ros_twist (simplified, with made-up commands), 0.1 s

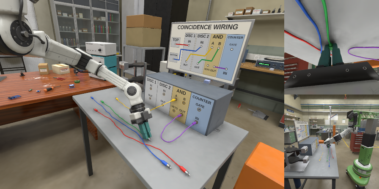R 671 -276 18, -16 -51 -85, 96 -30 0, 11. Base. Camera 187 -531 457, 79 48 -39, 54 -84 5

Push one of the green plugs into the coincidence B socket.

twist: {linear: {x: 0.026, y: -0.012, z: 0.110}, angular: {x: 0.00, y: 0.01, z: 0.26}}
gripper: {position: 0.000}
cmd_vel: {linear: {x: 0.000, y: 0.000}, angular: {z: 0.00}}
